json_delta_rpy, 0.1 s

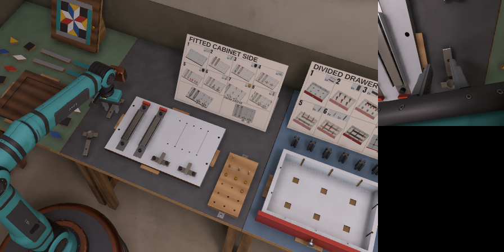R 578 -161 57, 0 0 -100, 6 100 0, 34. Camera -249 -678 1425, 51 11 -85, 21 -98 -1

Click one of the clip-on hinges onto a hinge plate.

{"arm": {"position": {"x": 1.4, "y": 2.0, "z": -2.5}}}
